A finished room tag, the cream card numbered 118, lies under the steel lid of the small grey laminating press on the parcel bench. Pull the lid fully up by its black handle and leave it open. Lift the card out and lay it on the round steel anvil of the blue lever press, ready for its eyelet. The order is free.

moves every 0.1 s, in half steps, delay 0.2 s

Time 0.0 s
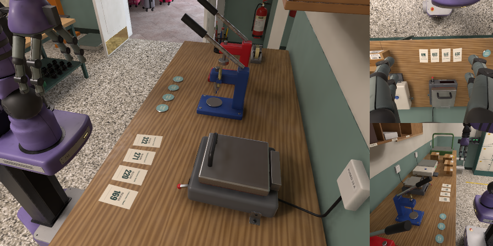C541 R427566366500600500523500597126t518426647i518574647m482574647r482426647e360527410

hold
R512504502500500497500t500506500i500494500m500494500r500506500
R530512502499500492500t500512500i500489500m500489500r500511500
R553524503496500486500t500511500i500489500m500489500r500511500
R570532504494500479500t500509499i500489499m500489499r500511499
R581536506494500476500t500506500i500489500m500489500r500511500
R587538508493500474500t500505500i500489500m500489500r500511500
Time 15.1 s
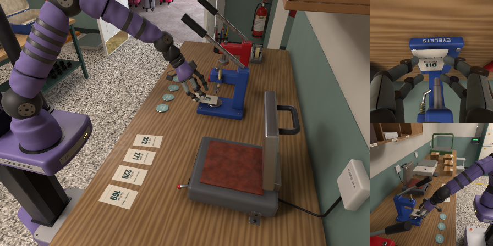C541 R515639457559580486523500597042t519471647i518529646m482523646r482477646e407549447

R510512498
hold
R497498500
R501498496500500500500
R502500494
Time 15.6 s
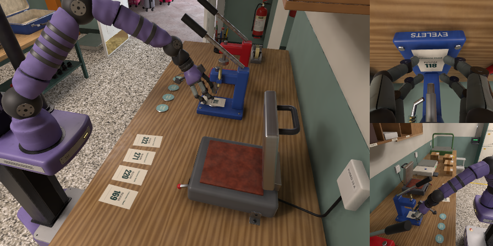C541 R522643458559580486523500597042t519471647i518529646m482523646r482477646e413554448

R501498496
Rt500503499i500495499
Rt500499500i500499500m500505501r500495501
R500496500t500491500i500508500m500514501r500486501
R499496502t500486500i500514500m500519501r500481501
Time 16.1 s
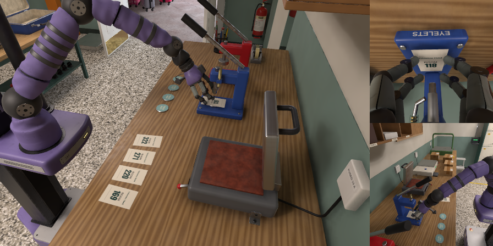C541 R522643457559580486523500597042t519471646i518529646m482523646r482477646e414554447

R496494502t500487500i500514500m500516500r500484500
R488488505
R475476508
R451464511
R430454514
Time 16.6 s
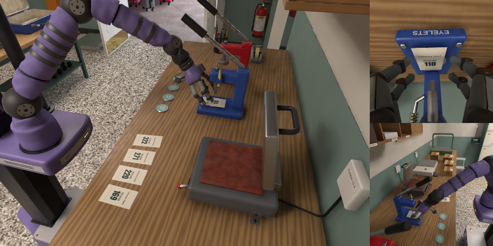C541 R521641457559580486523500597069t519457646i518542647m482542647r482458647e413553447

R422450521
R423452524
R432460519
R450470513
R474482507
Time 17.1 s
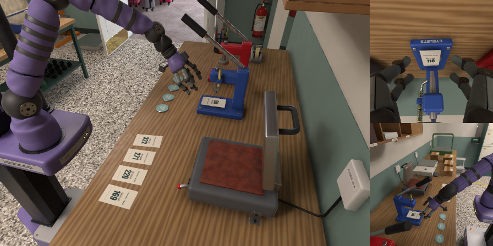C541 R503629461559579486523500597071t519457646i518543646m482543646r482457646e396542445

R490494502
hold
hold
hold
hold
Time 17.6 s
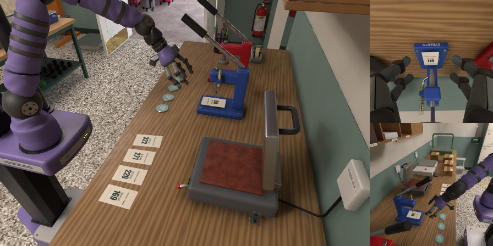C541 R496625463559580486523500597071t519457646i518543646m482543646r482457646e390539443

hold
R499498502
R501498498
R501498498
hold
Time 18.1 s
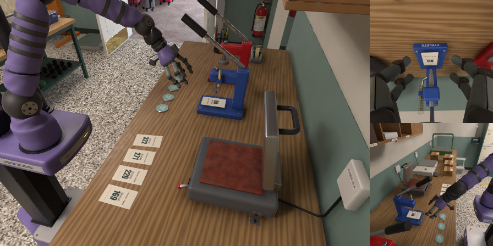C541 R496625464559580486523500597071t519457646i518543646m482543646r482457646e390539444

R501500498
hold
hold
hold
hold
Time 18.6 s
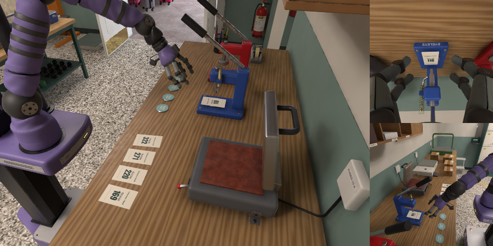C541 R497625463559580486523500597071t519457646i518543646m482543646r482457646e390539443

R496500502
hold
hold
R500498503
R499498504
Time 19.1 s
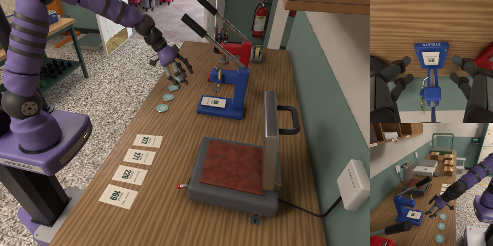C541 R496625463559580486523500597071t519457646i518543646m482543646r482457646e390539443

hold
hold
hold
hold
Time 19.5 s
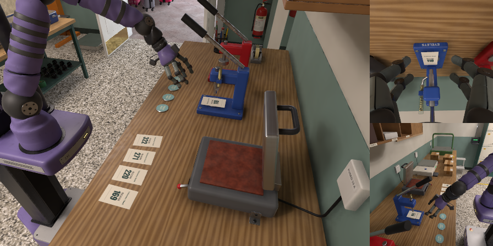C541 R496625464559580486523500597071t519457646i518543646m482543646r482457646e390539443

hold
hold
hold
R500500497
R502500494
R501500496
hold
hold
hold
hold
R499498502
hold
hold
hold
hold
hold
hold
hold
hold
hold
hold
hold
R497500503
hold
hold
R502500494
hold
hold
hold
R500498500
hold
hold
R499500502
R497500503
hold
R499498502
hold
hold
R499500502
hold
hold
hold
hold
hold
hold
R500498497
hold
hold
hold
hold
hold
hold
hold
hold
hold
hold
hold
hold
R500500500
R500500503
hold
hold
hold
hold
hold
R497500500
hold
hold
hold
R502498494
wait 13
R499500504
hold
hold
R500500500
hold
hold
hold
hold
hold
hold
R500498497
R501500496
R501500496
hold
hold
hold
hold
hold
hold
R496498502
hold
hold
R500500503
hold
hold
hold
hold
hold
hold
R497498500
R500498497
R503500497
R501500496
hold
hold
hold
hold
hold
hold
hold
hold
hold
hold
hold
R499498504
hold
hold
R499500502
hold
hold
hold
hold
hold
R498498499
done
